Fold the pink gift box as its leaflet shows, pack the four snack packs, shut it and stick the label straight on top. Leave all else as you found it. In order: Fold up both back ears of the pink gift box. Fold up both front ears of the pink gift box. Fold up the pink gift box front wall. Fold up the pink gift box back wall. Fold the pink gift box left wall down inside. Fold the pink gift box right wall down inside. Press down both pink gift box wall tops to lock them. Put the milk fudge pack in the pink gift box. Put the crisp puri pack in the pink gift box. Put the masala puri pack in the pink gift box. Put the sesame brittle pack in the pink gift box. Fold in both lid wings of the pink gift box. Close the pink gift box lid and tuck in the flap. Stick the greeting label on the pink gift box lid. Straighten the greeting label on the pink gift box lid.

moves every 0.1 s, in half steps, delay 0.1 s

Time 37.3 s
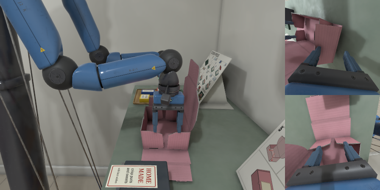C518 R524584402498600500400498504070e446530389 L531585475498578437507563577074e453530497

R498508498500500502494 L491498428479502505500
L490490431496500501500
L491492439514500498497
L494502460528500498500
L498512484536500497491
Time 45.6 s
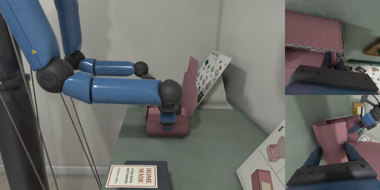C518 R526585430506570572506428569074e444531385 L534596484555584498508497600013e423535492

R502514502462500502500
R502514500462500502500
R500516500462500504492
R500520498462500504500
R499524496462500504494
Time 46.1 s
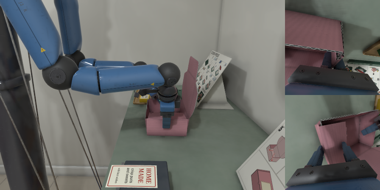C518 R527588431504590543507457590059e446530390 L534596484555584498508497600013e423535492

R499526492462500500500
R502530490459502484491
R506530489459504468500
R506524487463506455491
R508516485468508448500
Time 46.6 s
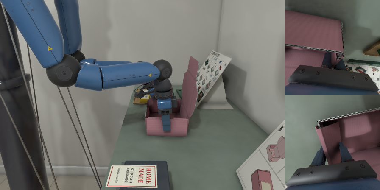C518 R527595430515599507507492599044e445530396 L534596484555584498508497600013e423535492

R508508485480506448491
R508500485491502453500
R504498489498500470491
R501494494
R502496498498500498492
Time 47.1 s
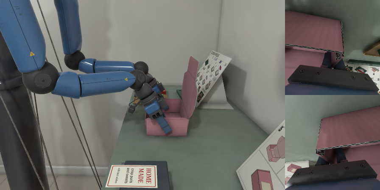C518 R529596427553584491511504599022e430534392 L534596484554584498508497600013e423535492

hold
R502498500498502500492
hold
R502500500498502500493
hold
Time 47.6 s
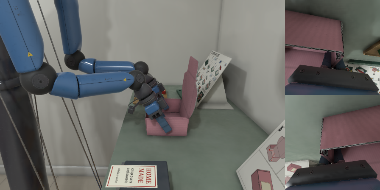C518 R529596426554584492510503599015e429534391 L534596484554584498508498600013e423535492

R500498502
R500500502496504501497 L500504500504498499507
R500512502 L500514498504496499500
R503524504 L502526498504494499500
R501534504 L502538498
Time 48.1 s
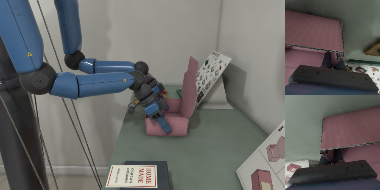C518 R529596426554584492509503600014e429534391 L534596484554584498508497600013e424535492

R503536504 L502540498502496500507
R503532504 L502534498
R503530504496504501511 L504528497502496498511
L504528497
R504516501496504501500 L504518497504498497500
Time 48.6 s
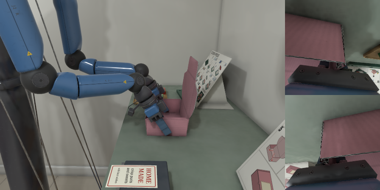C518 R529598426553585493509503600026e431534392 L534599484553585499507497600026e425535492

R504478501498504510500 L504478497504496512500
R504432501497504523500 L504432499506496525500
R508402501500504530500 L510402501506498529500
R506408497501502534500 L504408501505498532500
R500442486495502535500 L501442510511496533500
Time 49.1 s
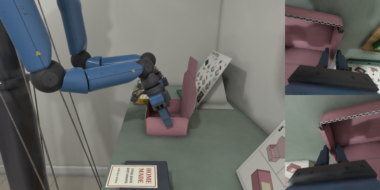C518 R530584427535593493510504599026e439532396 L535585484535594502507495600026e437534491

R496482476489504534500 L503480520517496530500
R498510484491504522500 L502508516513496518500
R501526496 L503524508
R500528500 L500528502500500500500
R498526498 L498528500
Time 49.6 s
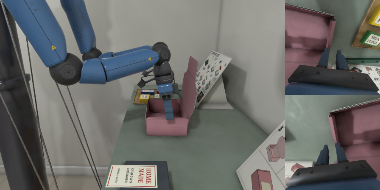C518 R530582423516598487510511599026e447529398 L535582487518598511506488599026e445533490

R498528498 L498530500
hold
hold
hold
R491496495 L488498504
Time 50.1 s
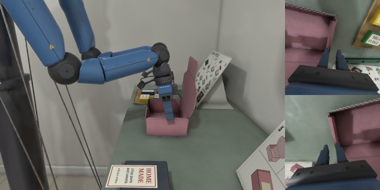C518 R530582423518598488511510599025e447529398 L535582486519598510506489599025e446532490

R489468492501498504497 L477472509500500502540
R506446483516496500500 L480460539498504500540
R518444469534494497500 L478468572496506499540
R530452455544492495500 L479492590494508499540
R541458449548492495497 L484510593494508499540
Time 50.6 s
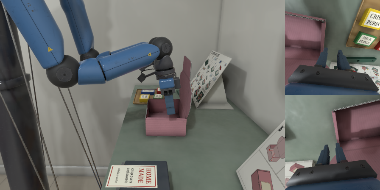C518 R531573419517599501508498600023e446530394 L531577495518598508509491599040e441534492

R547462449548492495500 L490522595494506499540
R549464450546492495497 L492526592494506499500
R547472465538494496500 L490524593494508499500
R539478480528494498497 L489520589494508499500
R519488493516496500500 L490516570496506499500
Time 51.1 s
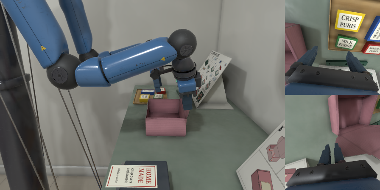C518 R543563406520588543500457590017e453528384 L527581521520598499516497599094e440534497

R504494499504500499497 L492512552498504498500
L494506529
R498500500500500500497
L500500498
R502502498500500500497
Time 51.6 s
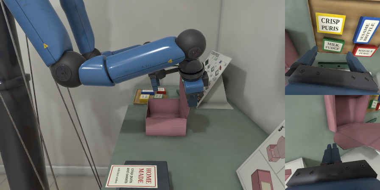C518 R545561406519585549498451587005e456527382 L525584533521598496519500598094e442533501

hold
hold
hold
hold
R498500500 L498498500
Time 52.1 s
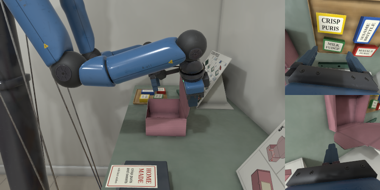C518 R545562405519585549498450587000e456527382 L525584533521598496519500598094e441533500

R498500500 L496498501
hold
hold
hold
L508534501
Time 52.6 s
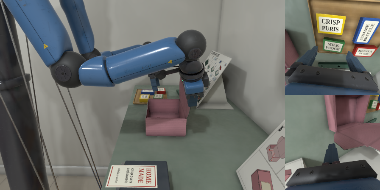C518 R545562406519585549498451587000e456527382 L525584533521598496519500598094e441533500

L516564500500498500500
L512566500
L506552501
L500530500
hold
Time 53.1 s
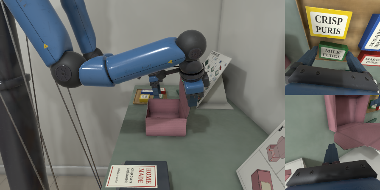C518 R545562406519585549498451587000e456527382 L528598533520598496518500598094e443533501

hold
L498498500500500500497
hold
hold
hold
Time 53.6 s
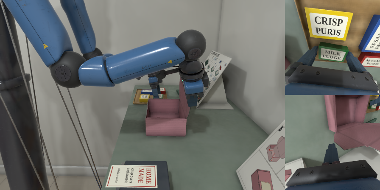C518 R545562406519585549498450587000e456527382 L527598533520598496518500598094e443533501

L500500500500500500497
L500500498500500500497
L500498498500500500497
L500498500500500500497
L500500500500500500497
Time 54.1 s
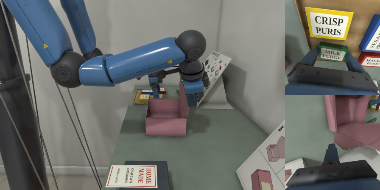C518 R545562406519585549498451587000e456527382 L527598533520598496518500598085e443533501

L500500500500500500497
hold
L500500500500500500497
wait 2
L500468498500500500497
L499436490
L497422468
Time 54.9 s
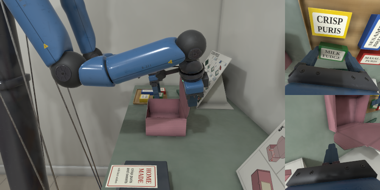C518 R545562406519585549498451587000e456527382 L527591532520598496518500598083e442533501

L494426444500498500500
L492442422500496500500
L490462406
L491472400498498500500
L491474402498496500500
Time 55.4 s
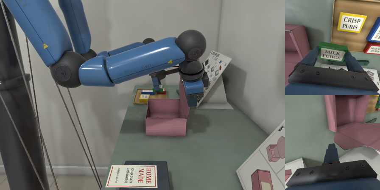C518 R545562406519585549498451587000e456527382 L525578513520598497516500599083e438534496

L491474402
L491476400498496500500
L491478400
L491484398500496500500
L491490398
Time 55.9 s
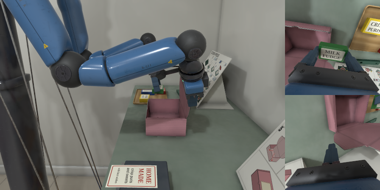C518 R545562406519585549498451587000e456527382 L523571486521598498512500599083e434535492

L491496398498498500500
L493502398498496500500
L493508398
L493512400498498500500
L492520404498496500500
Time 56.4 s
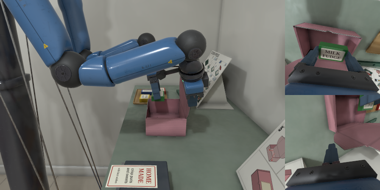C518 R545562406519585549498451587000e456527382 L521572458521598499509500600083e436534488

L495546426
L497574454
L499590480
L499590496
L500572502
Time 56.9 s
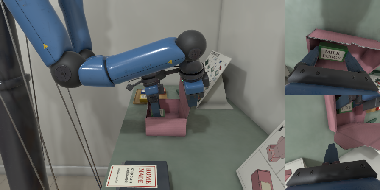C518 R545562405519585549498451587000e456527382 L520589443520598499507500600083e438534484

L500550502500500498506
L500526500
hold
hold
hold
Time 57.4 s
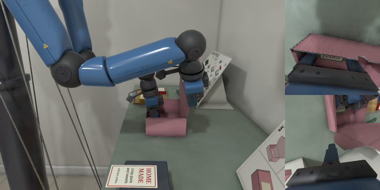C518 R545562406519585549498451587000e456527382 L520599443521598499507500600089e438534484

hold
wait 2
R474496478 L500470500
R449492455 L500440500
R433492441 L498420500
R430492438 L494414503500500500505
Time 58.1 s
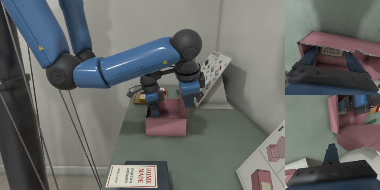C518 R540561401519585549498451587000e451529381 L520592444521598498507500600089e438534485

R441494446 L487424522
R458496462 L478444542
R477498481 L473468551
L475488548
L484498531
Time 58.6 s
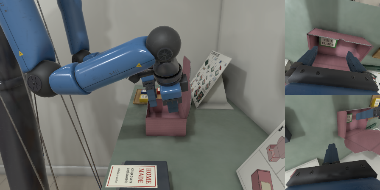C518 R526559389519585549498450587000e441532379 L515575451521598498507500600094e433535488

hold
hold
hold
hold
B499501500
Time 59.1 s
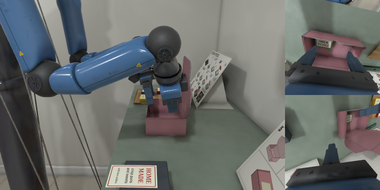C518 R526560389519585549498450587000e441532379 L513575454521598498507500600094e430535489

B499509500
B500522499
B501535498
B501543498
B501545499
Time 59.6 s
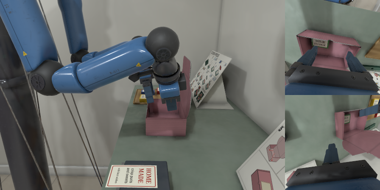C518 R526560395519585549499450586000e441532387 L514574461521598499508499600094e431535498

B500539499
B500526499
B500511499
hold
hold
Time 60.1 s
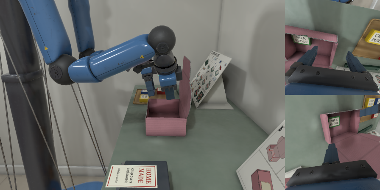C518 R528559416519586548499451587000e442532405 L515575482521598497508501600094e433535515

hold
hold
L500500512
hold
hold
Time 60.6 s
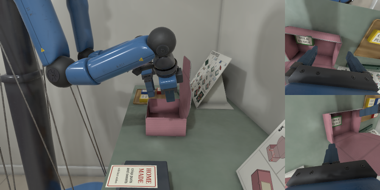C518 R528560413519585549499450587000e442532404 L515574479521598498508500600094e433535514

hold
hold
L494504525500502500500
L489510560
L484512581500504500500
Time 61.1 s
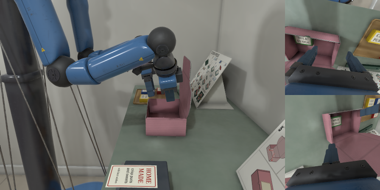C518 R528560413519585549499450587000e442532404 L515575481521598498509500600094e431535515

L482514590500506500500
L482514592
L483514588502504500500
L483516586502506500500
L483518588
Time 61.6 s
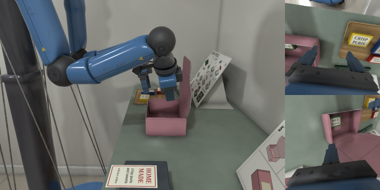C518 R528559414519585549499451587000e442532404 L510579505521598497513501599094e420535519

L483518588502504500500
L485516583502504500500
L486514567502504500500
L491510548
L496504525
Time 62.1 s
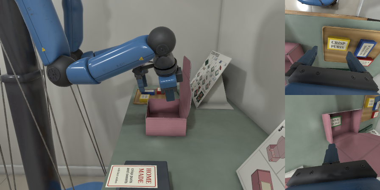C518 R528559413519585549499451587000e442532404 L506583527521598496517500599094e415534516

hold
L500500500
hold
hold
hold
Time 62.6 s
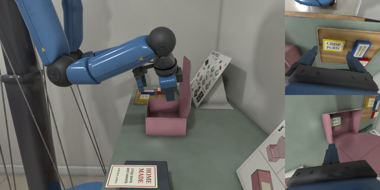C518 R528559413519585549499450587000e442532404 L505584531521598497517500598094e415534515

hold
hold
L502498500
hold
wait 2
L506534501498492500500
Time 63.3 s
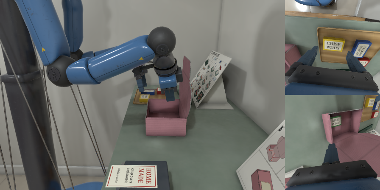C518 R528559413519585549499451587000e442532404 L506584531521598497517500598094e416534515

L514566500498484500500
L510566500500488500500
L504552499
L500528500500500500500
L498508500
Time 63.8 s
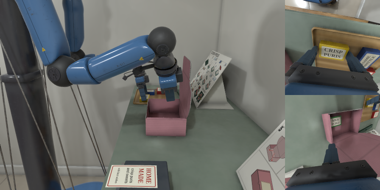C518 R528560413519585549499451587000e442532404 L508598531520598498510500600094e417535516

hold
L500500500500500500497
L500498500
hold
L500500500
L500500500500500500497
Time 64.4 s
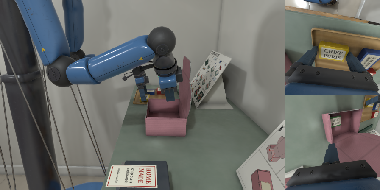C518 R528559413519585549499450587000e442532404 L508598531521598498510500600093e417535516

L500500500500500500497
hold
L500498500500500500497
hold
L500500500500500500497
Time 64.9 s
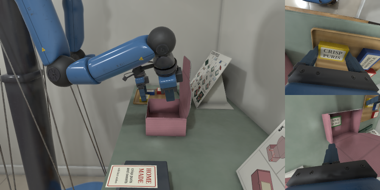C518 R528559413519585549499451587000e442532404 L508598531521598498510500600085e417535516

hold
L500500500500500500497
hold
L500500500500500500497
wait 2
L500466498500500500497
L502434490
L509422468
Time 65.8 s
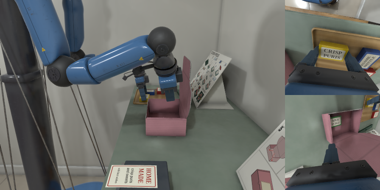C518 R528560413519585549499451587000e442532404 L508595531521598498510500600082e417535516

L517426443
L524442423
L528462411
L530472404
L529474402
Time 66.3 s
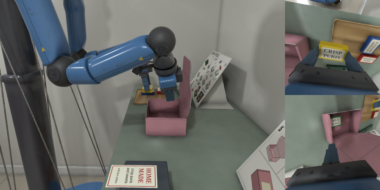C518 R528559413519585549499451587000e442532404 L513578514521598498510500600082e422535518

L529474402
L529474402498498500500
L529478402
L531484400
L531490400
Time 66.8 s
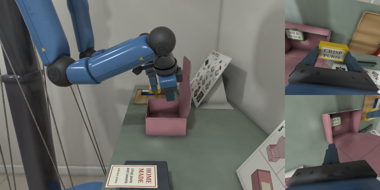C518 R528559413519585549499451587000e442532404 L521572487520598498509500600082e436535514

L531496400
L529504400
L529510400
L529512402
L528518407
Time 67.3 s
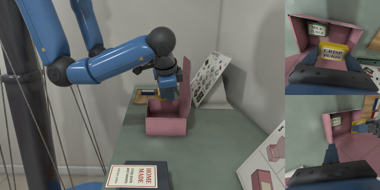C518 R528559413519585549499451587000e442532404 L530572457520598498509500600082e454529499

L523544426
L515572453
L507590479
L501592496
L501574504
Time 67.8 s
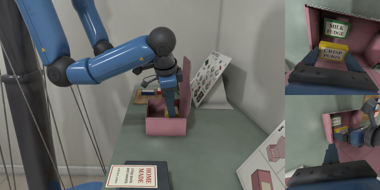C518 R528560413519585549499450587000e442532404 L534587442520598498509500600082e459525492

L501552504500500498507
L500528502
hold
hold
L498500502
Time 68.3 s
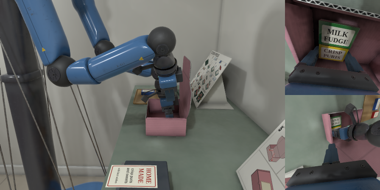C518 R528559413519585549499451587000e442532404 L534599442521598498509500600082e460525491

hold
hold
hold
L500464500
L500426500
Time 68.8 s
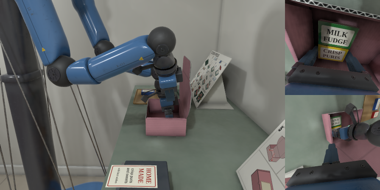C518 R528560413519585549499450587000e442532404 L534598443521598498509500600089e460525492

L498406502
L498404514500500502505
L500430549
L499466585
L499490608500498500500
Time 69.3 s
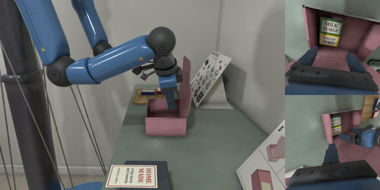C518 R528559413519585549499450587000e442532404 L534577449520598498509500600094e458527495

L497500612
L497504610
L497502608
L499502608
L499502608
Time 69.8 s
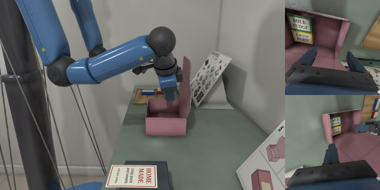C518 R528559413519585549499450587000e442532404 L534576480520598497508501600094e449532509

L499504608
L497506608
L497506608
L499506608
L499508608
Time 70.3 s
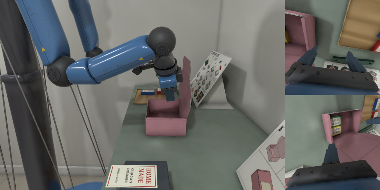C518 R528559413519585549499450587000e442532404 L533578509520598497508501600094e442534516

L499510608
L499512608
L499512608
L499512608
L499510608
